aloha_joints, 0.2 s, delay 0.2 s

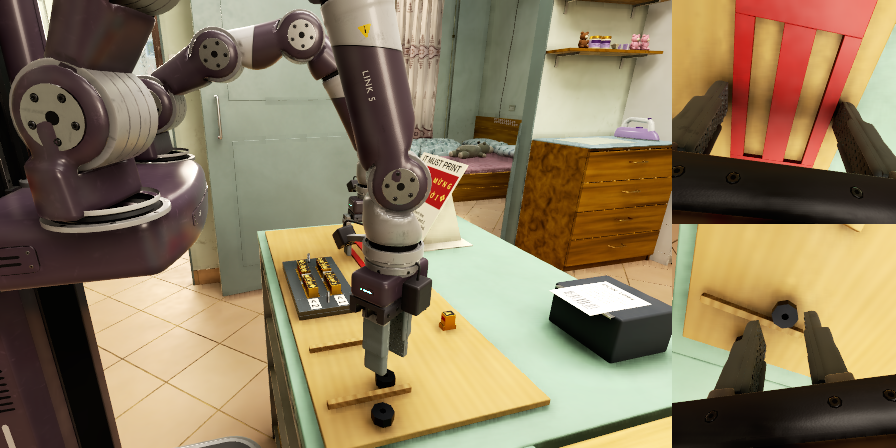R joints 17 23 41 101 0 16 39, 371 -287 64, -1 0 -100, 83 55 -1, 36. L joints -7 56 9 88 -1 28 -82, 498 133 28, -2 1 -100, 100 0 -2, 94. Torso joints 691. Base. Camera 204 -662 375, 25 91 -32, 97 -26 0
[-0.129, 0.978, 0.160, 1.536, -0.011, 0.482, -1.433, 0.99, 0.305, 0.401, 0.710, 1.762, -0.006, 0.275, 0.684, 0.38, 0.691, 0.000, 0.000, 0.000]

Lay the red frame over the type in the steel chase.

[-0.128, 0.984, 0.163, 1.534, -0.011, 0.473, -1.432, 0.50, 0.305, 0.401, 0.709, 1.761, -0.006, 0.275, 0.684, 0.38, 0.691, 0.000, 0.000, 0.000]
